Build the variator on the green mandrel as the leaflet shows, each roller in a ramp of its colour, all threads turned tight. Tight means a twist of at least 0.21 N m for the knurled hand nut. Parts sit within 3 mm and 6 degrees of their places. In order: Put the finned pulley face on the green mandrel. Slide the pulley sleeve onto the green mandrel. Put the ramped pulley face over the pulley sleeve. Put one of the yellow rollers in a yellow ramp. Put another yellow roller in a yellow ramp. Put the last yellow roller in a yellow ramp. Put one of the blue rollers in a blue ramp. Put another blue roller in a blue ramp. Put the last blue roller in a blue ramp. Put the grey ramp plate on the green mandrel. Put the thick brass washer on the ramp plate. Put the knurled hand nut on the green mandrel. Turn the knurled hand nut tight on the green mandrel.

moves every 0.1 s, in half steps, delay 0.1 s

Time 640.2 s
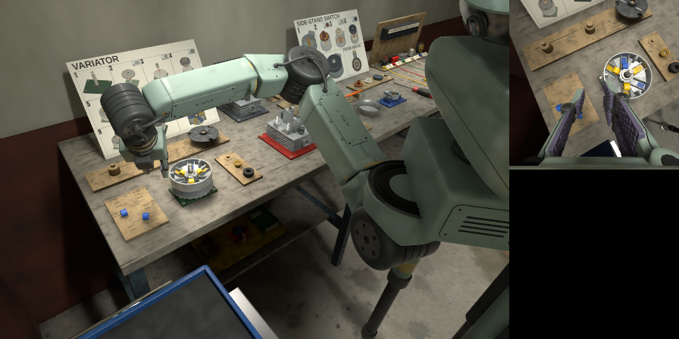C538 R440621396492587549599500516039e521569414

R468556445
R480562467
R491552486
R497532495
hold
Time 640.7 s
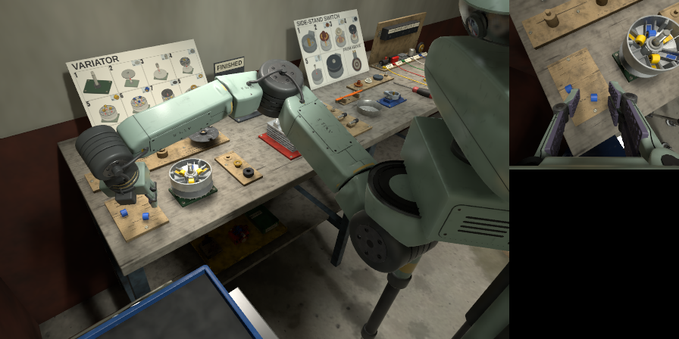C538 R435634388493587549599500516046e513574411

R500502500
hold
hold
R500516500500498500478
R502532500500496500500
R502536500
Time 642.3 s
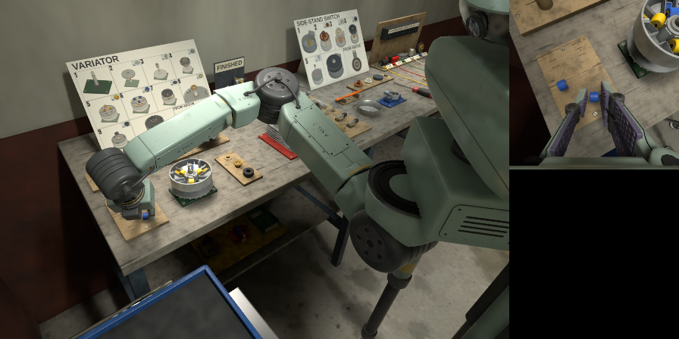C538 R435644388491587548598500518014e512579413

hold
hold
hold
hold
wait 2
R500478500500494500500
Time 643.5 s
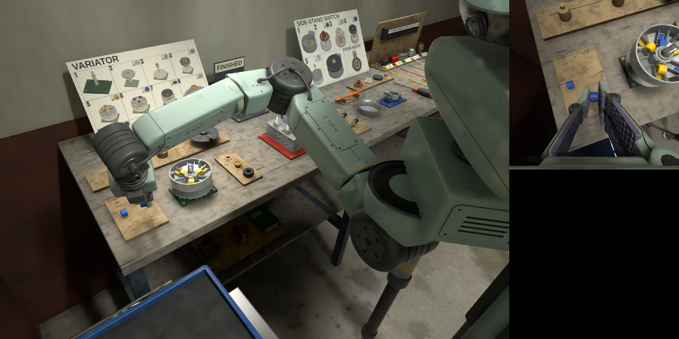C538 R437628389480588543591500541013e524573418

R553462549496444497500e606546562
R565482562496446497500
R576494570496446497500
R576502568497448495500
R569506563499454496500e619540518
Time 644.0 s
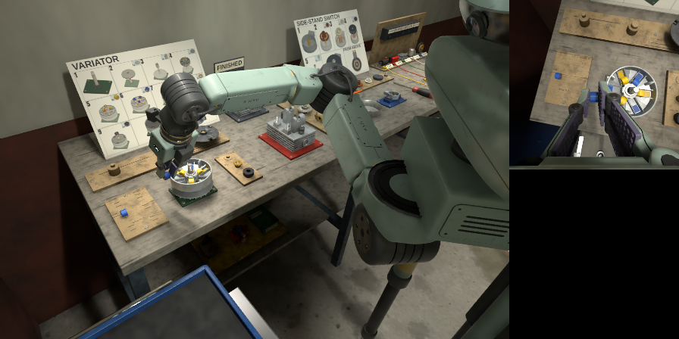C538 R453621404464589526560501580013e557585431

R562506555499460496500e600534508
R547504540499470496500
R533504529498478498500
R515502515500488498500
R505500505
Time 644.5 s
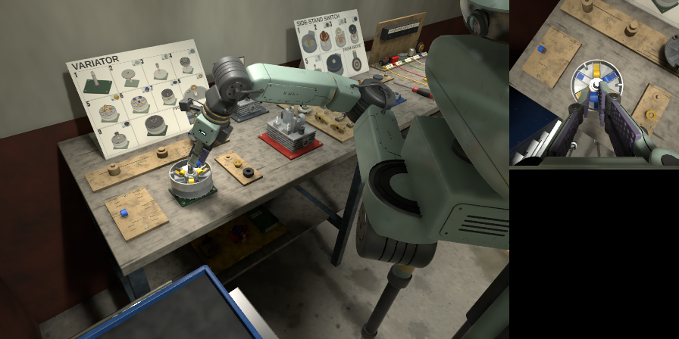C538 R466622415460591514534501594013e574593432

hold
hold
R500520500500502500500
R500540498
R500542498500502500500
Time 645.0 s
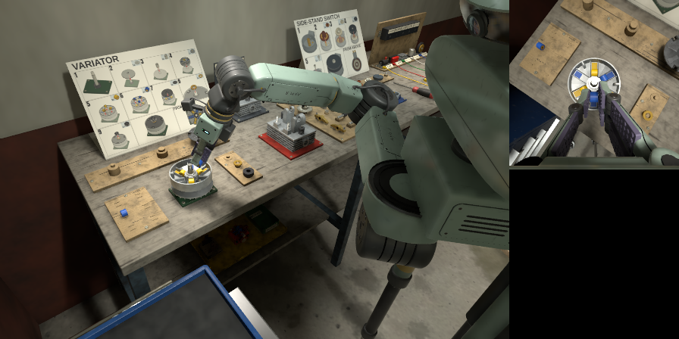C538 R466625415461591514534500594013e574594432

R500532500
R500526500500502500500
R500522500
R500512500
hold
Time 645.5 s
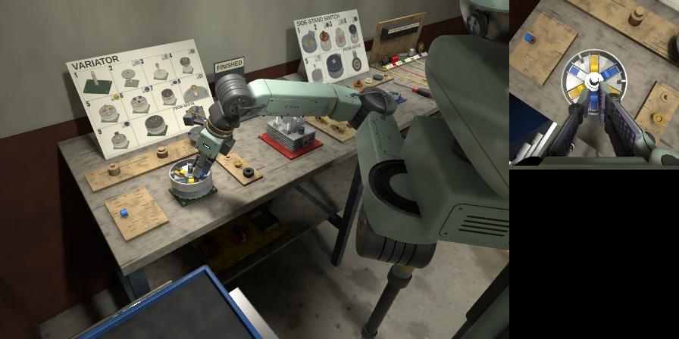C538 R466633415461591515535500594013e575597432

hold
hold
hold
R500502500500500500510
R500502500500500500504
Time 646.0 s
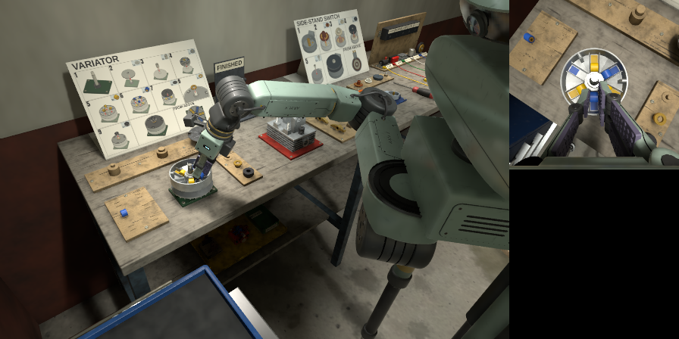C538 R466633415461591515535500594013e575597433

hold
hold
R500498500
R500478500
R498456500
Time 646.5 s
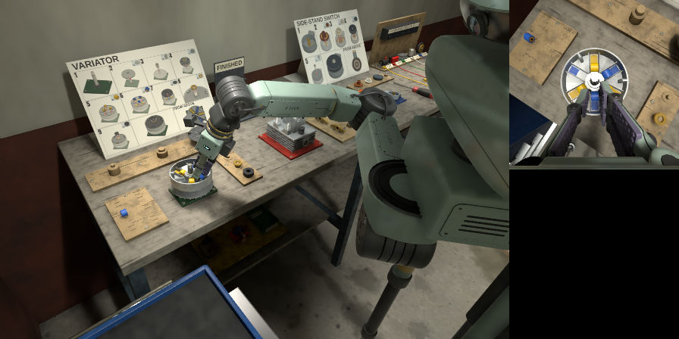C538 R466632415461591515535500594017e575596432

R484440491500510502500
R465438481501520504500
R438458465503524505500
R419484455504522503529
R408498449502522502500
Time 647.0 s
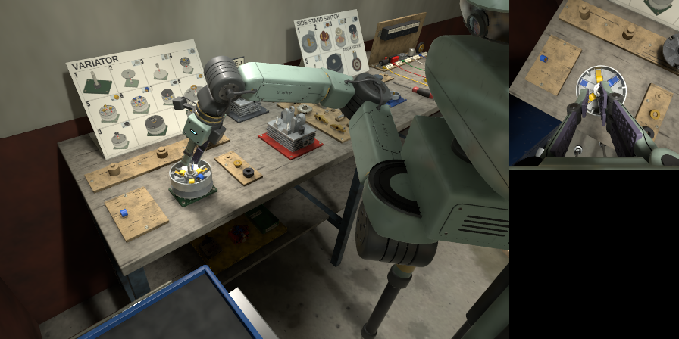C538 R457619410461590521547500588017e559584431

R408500449501524504500
R408500449503524505500
R410506449503524505500
R412520452503526505500
R421534458505528505500
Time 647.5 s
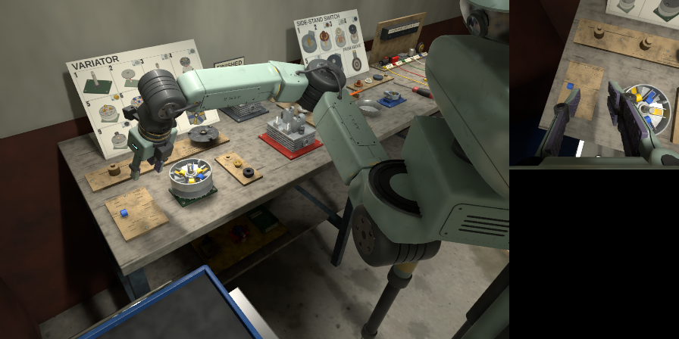C538 R433620397464588531565500576046e530577422

R438550465505526505500
R460560478503520505500
R482556490501514504500
R495542497502510502500
R500522500
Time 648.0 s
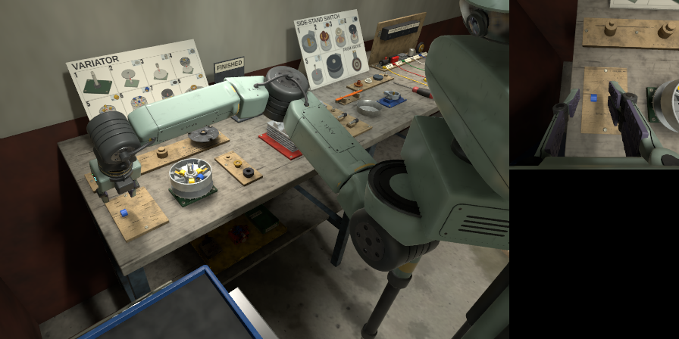C538 R421633391468586540578500562046e516580416

hold
hold
R500500500
R500502500500500500478
R500516500500502500500
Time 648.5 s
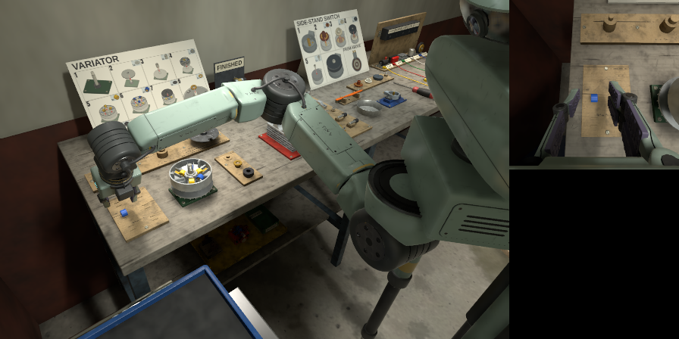C538 R421635390469586541579500561046e515581416

R500530500500504500500
R500532500
R500528498
R502526498
R500522500
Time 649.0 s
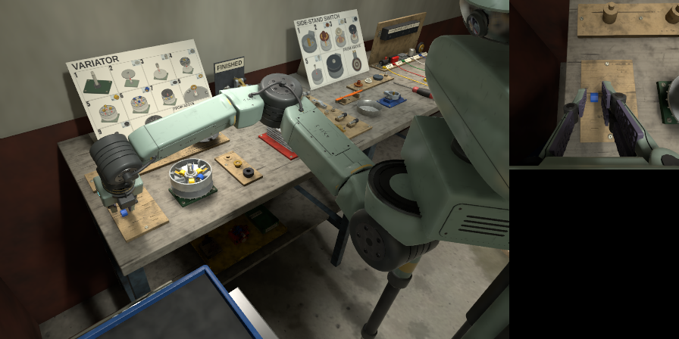C538 R421642390469586541580500560024e514584416

R500514500
hold
R500500500
R500500502500500500484
hold
R500500500
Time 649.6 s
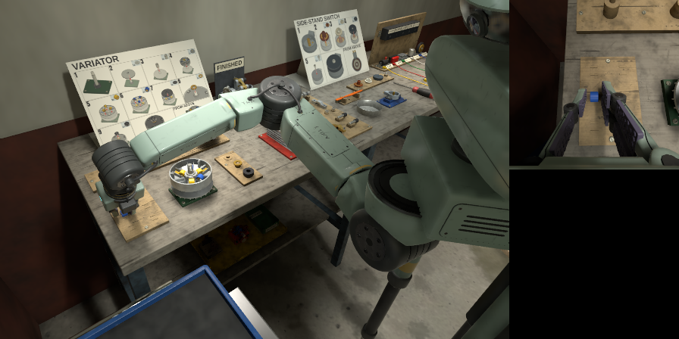C538 R421644391469586541580500560022e514585417

hold
hold
hold
hold
hold
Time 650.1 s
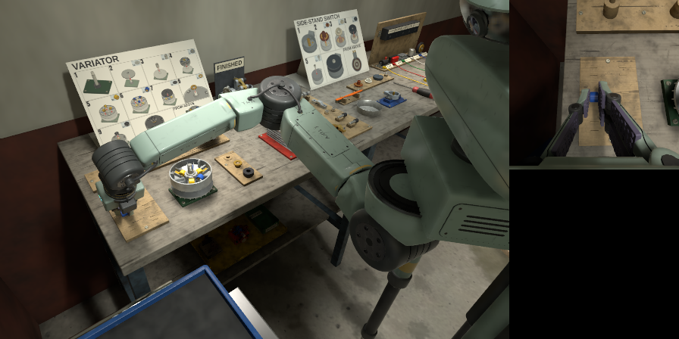C538 R421644390469586541580500560013e514585417

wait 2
R500482500500496500500
R500464500500488500500
R500448500498472500500
R502442502498456500500
R507442505500448500500
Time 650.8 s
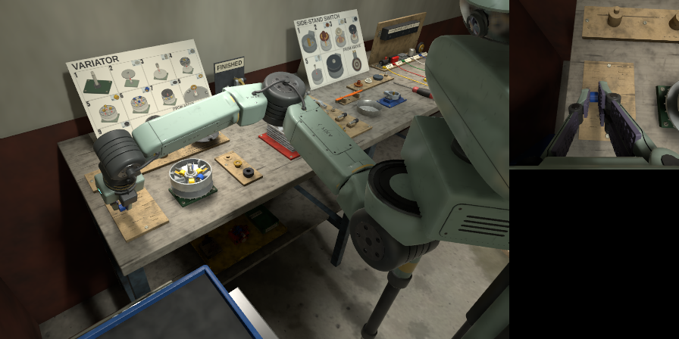C538 R421636390464586536571500570013e520581419

R513446509500446500500
R518454512500448500500
R524464515500448500500e559522530
R531472520500446500500
R536480526498446500500
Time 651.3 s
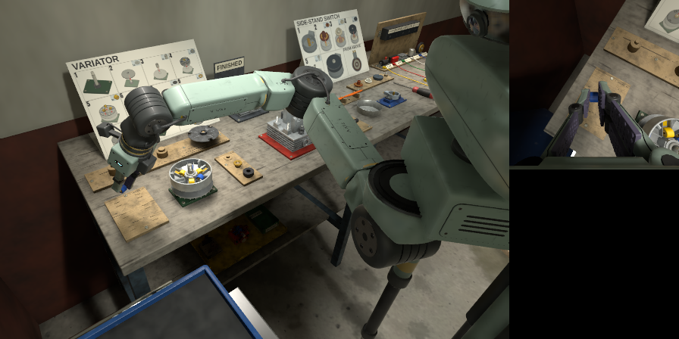C538 R426624393451586515530500595013e536584427

R543488531500446498500
R546494534500446498500
R551500539500444498500
R555504540500446500500
R557504540500446500500
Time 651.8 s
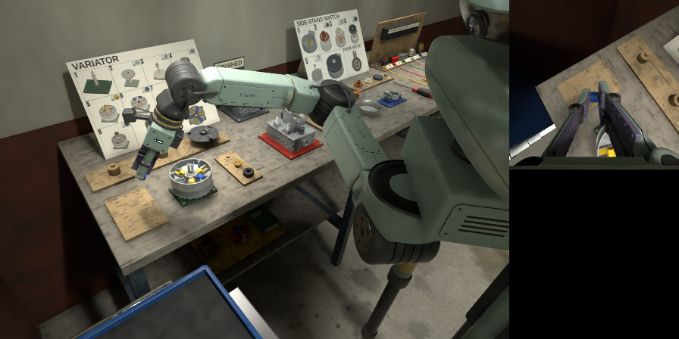C538 R438621402451586490480500598013e553596433

R555504540500448498500
R550504535500452498500
R541504529500460498500
R532502523500468498500
R522502515502478498500
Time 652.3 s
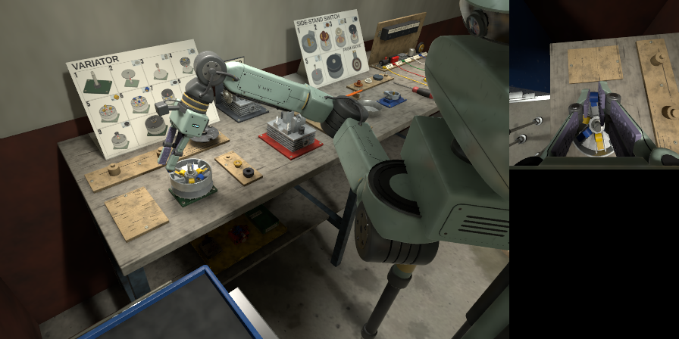C538 R451622411459586470442500581013e560605434

R511502508502488500500
hold
hold
hold
R500522500500498500500
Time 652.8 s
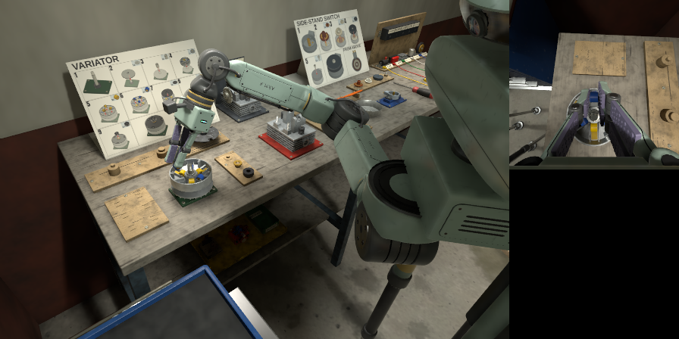C538 R453622413462587468436500577013e560605434

R500540498
R500542500500498500500
R500532500500498500500
R500526500
R500524500
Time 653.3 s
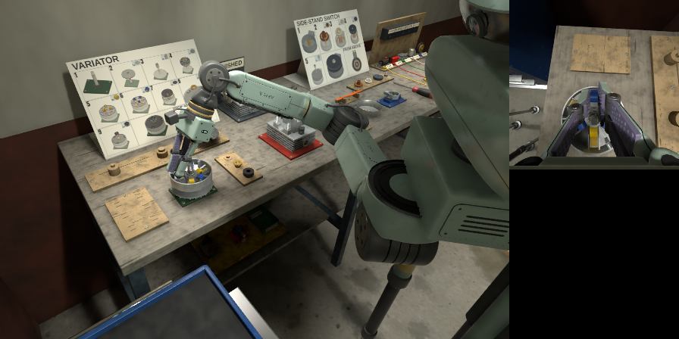C538 R453630413462586467434500575013e561610434

R500516500
hold
hold
R500500500500500500510
R500500500500500500504
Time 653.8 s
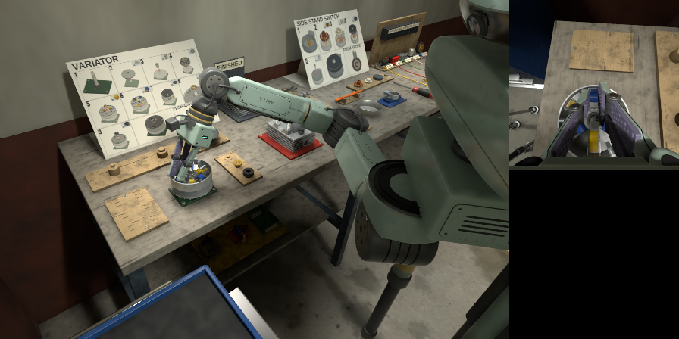C538 R453633413462587467434500575013e561612434

hold
R500500500
R500496500
R500476500
R500452502500504500500
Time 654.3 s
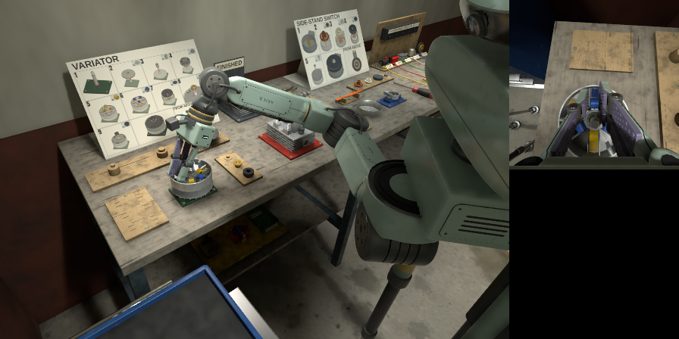C538 R453631412462587467434500575017e561611434

R501438516500522498500
R503440535500542498540
R507460569500554498540
R510484594500556498540
R510498610500556498500
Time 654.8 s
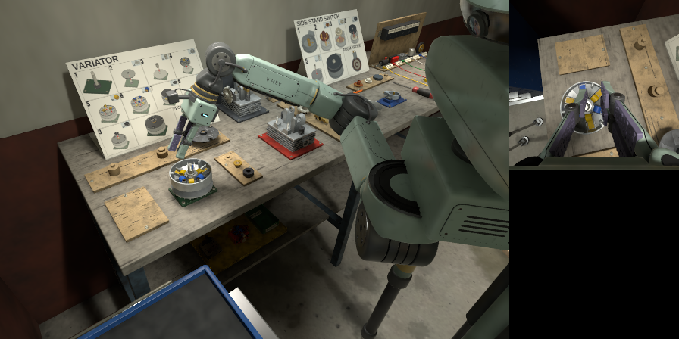C538 R455619426455587483466501594029e566600434

R510500612502556498500
R510498612502558498500
R512500615501558496500
R512502613500558498500
R511504608500558498500
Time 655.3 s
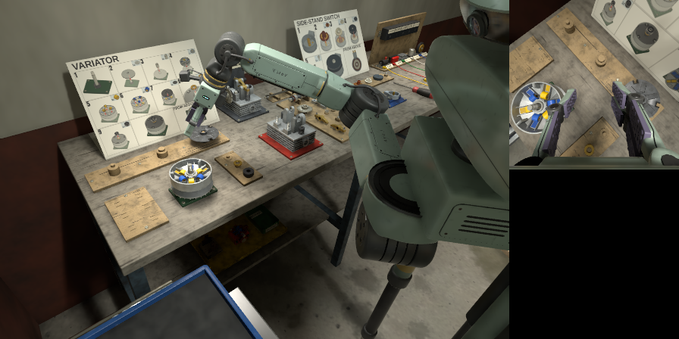C538 R458620455454589507517501599057e569594433

R510508602500558498500
R507516585500556498500
R506532571500554498500
R506544550500546498500e483508503
R504546529500536498500
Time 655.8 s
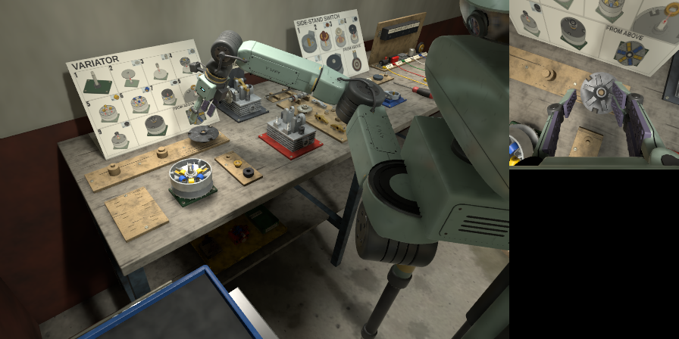C538 R460626477464590527562501579057e565592433

R502540513500524498500
R500522502502512500500
hold
hold
hold
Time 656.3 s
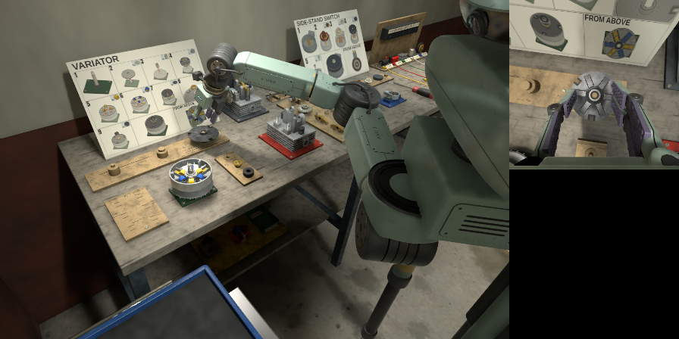C538 R460631478468589531570500571057e565593433

R500502502495500493481
R500506502488500487500
R498512502481500482500
R498514502478500477500
R497514504478500475500
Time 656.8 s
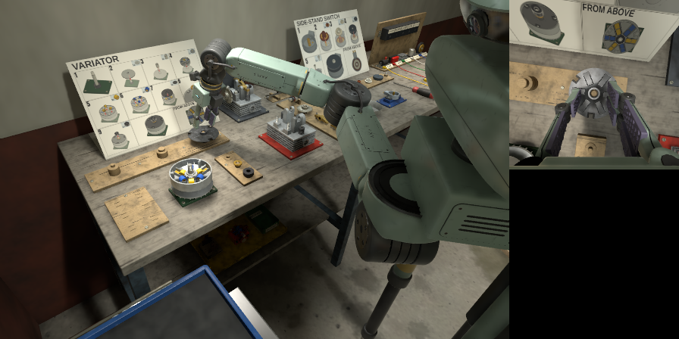C538 R460633479479596520570500571038e554592432

R497514504478500477500
R498512502478500477500
R498510502482500480500
R498510502487500485500
R500510500490500490500
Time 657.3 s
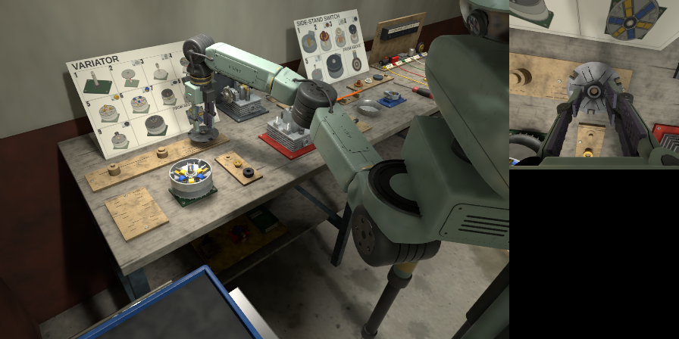C538 R459636480497600502570500571038e534591428

R500516500
R500520500
R502514502
hold
R500500500
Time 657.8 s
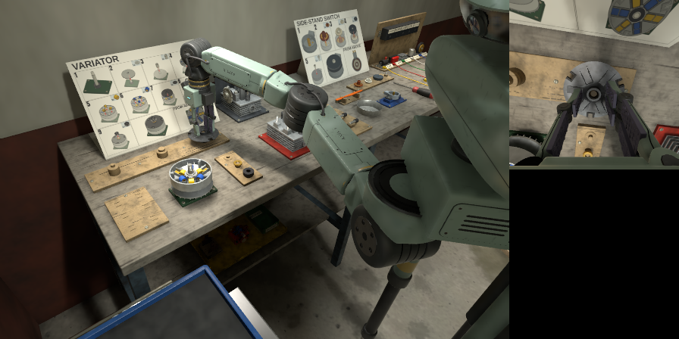C538 R460639480500600500570500571038e532593428

R500502500500500498476
R500502500
R498500500500500500500
R500500500
hold
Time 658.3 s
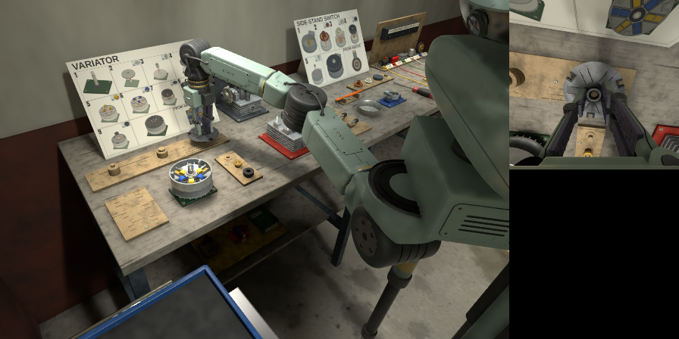C538 R459639480500600500570500571023e532593427

hold
hold
R500500500
hold
hold
R500478500
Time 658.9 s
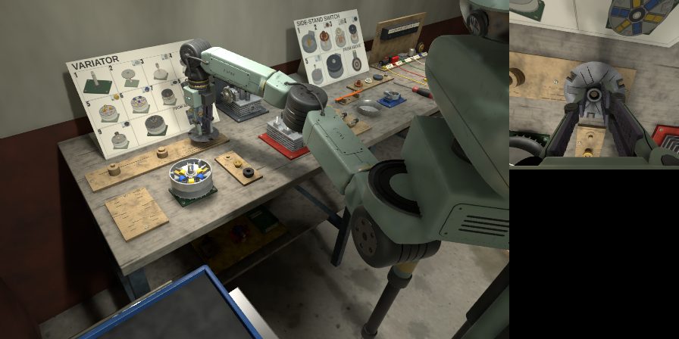C538 R459639480500600500570500571023e532593427

R500454498
R499428485
R500416469500498500500
R500428441
R501450414500498500500
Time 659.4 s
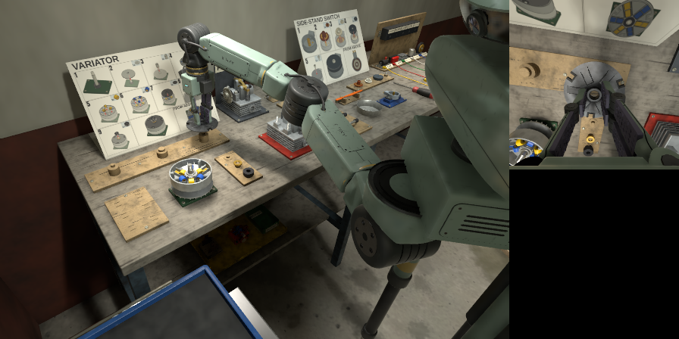C538 R459624475500600500570500572023e533585426

R502478398
R502494390498498500500
R502504390
R500504390496498499500
R500504388
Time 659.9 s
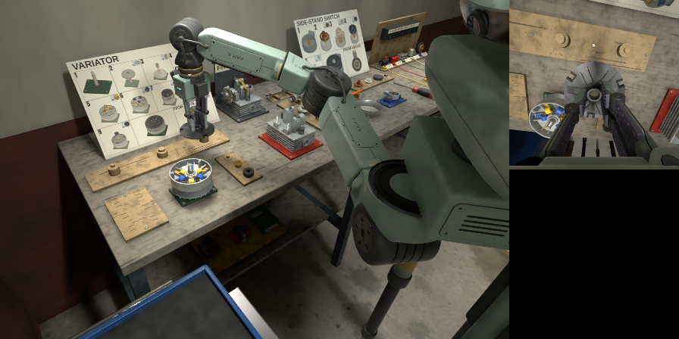C538 R460621448500600501569499573023e546583429

R500504390498498500500
R500502400
R499502414498498500500
R499502433e496502499
R501502453e494506501
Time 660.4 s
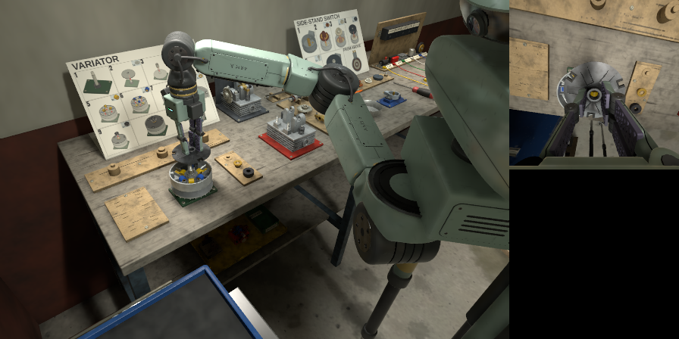C538 R460621423500600501567499574023e547582429

R501500476
hold
hold
hold
R498512500500502500500
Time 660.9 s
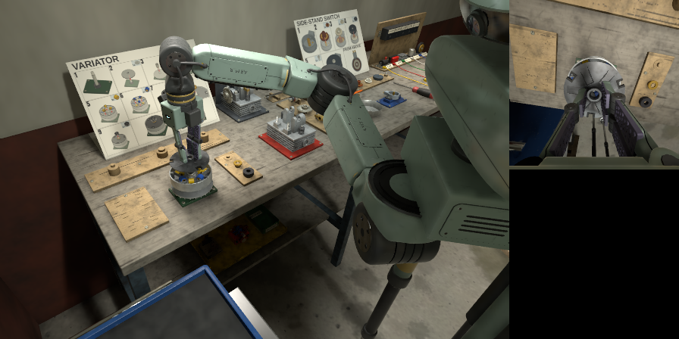C538 R460622418500600500567500574023e547582429

R498522500500504500500
R498526500
R500522500
R500520500
R500522500
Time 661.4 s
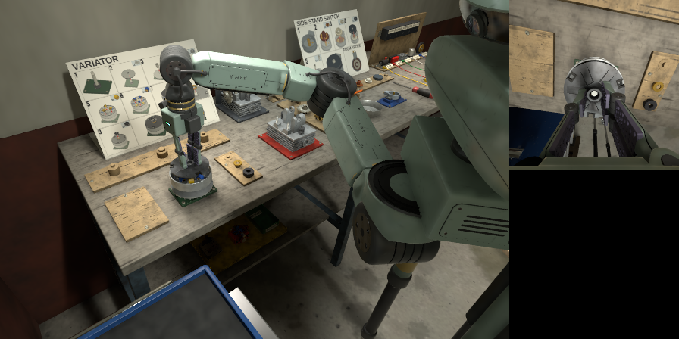C538 R459627418500600500569500573023e547585430

R500522500
R500518500500502500500
R500508500500506500500
R500502500500508500500
R500500500500506500500
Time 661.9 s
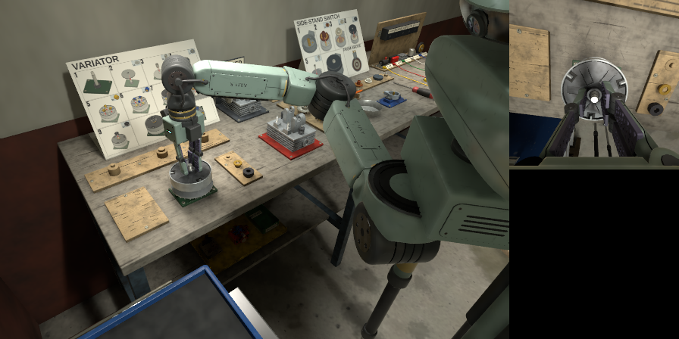C538 R459631418500600500571500571023e547586430

hold
hold
hold
R500502500500500500511
hold
hold
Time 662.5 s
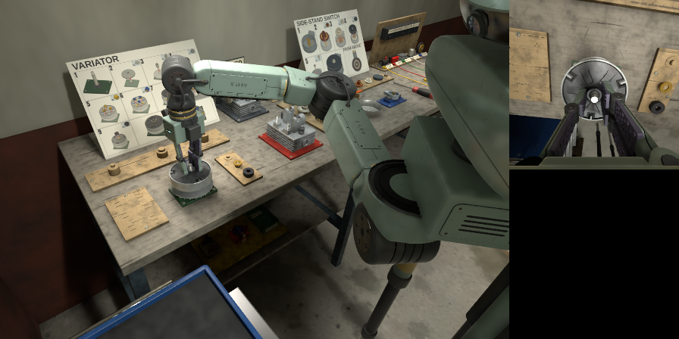C538 R459631418500600500572500570025e547586430

hold
hold
hold
R500488500
R500466500
R511450508505502505500
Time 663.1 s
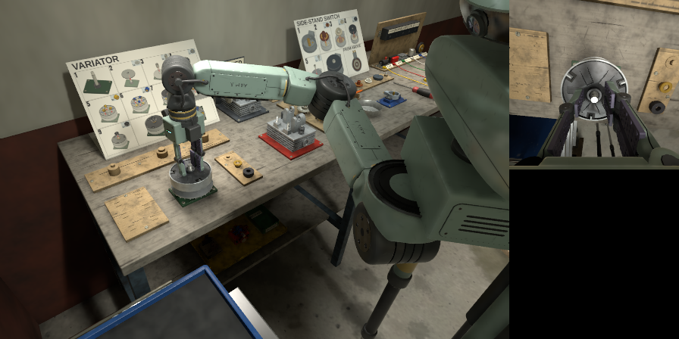C538 R459630418500600500572500570034e547585430

R527444526512506511500
R551458543516508513500
R568478559516508513500
R575498564514506513524
R576506566516506513500
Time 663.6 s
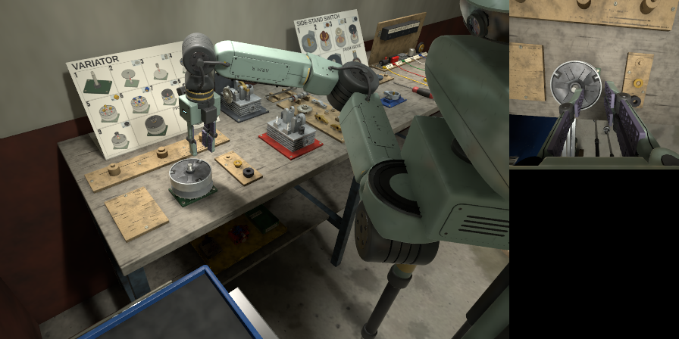C538 R471620428490599511575500566034e567581430

R573516562518508514500
R570534559519508516500
R557550550519508516500e590550490
R536560532516508513500
R517560516513506509500
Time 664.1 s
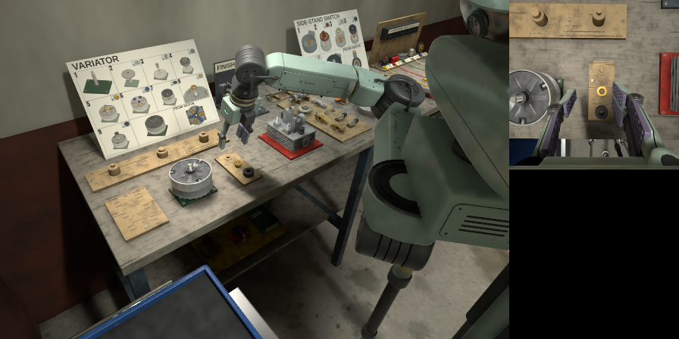C538 R488628443478593528580501560058e591591428

R507546505509504506500
R504530503505502503500
hold
R500504500
hold
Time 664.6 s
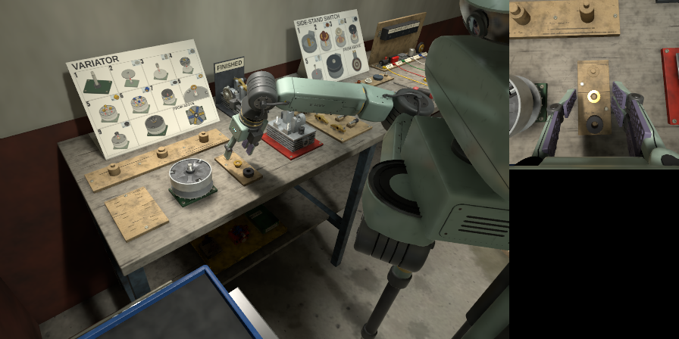C538 R490637444475591534581500559058e594595427

hold
R498518500500500500482
R498536500
R498538498
R500528500
R502516500
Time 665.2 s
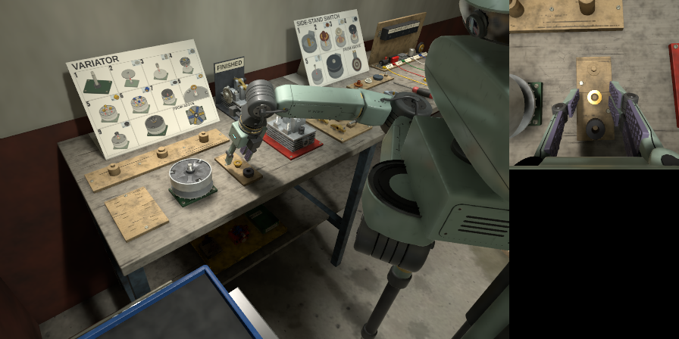C538 R490643444475591534581500559040e595598427

hold
hold
R500500500500500500478
hold
hold
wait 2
